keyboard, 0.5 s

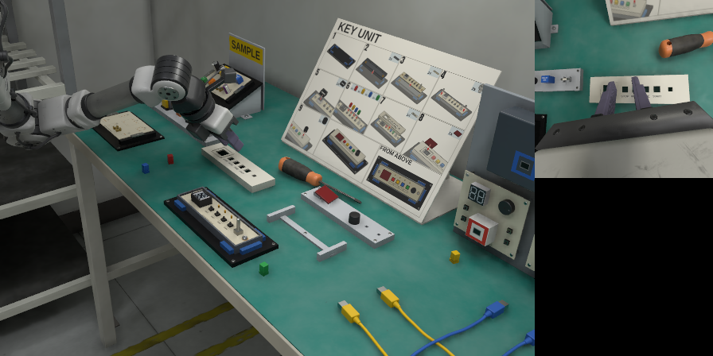R -65 544 1112, 44 78 45, 72 -1 -70, 28. Base. Camera 602, 1 49 87, 100 -2 0

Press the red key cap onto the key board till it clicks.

> a47 f1 w7 k1 q28 j1
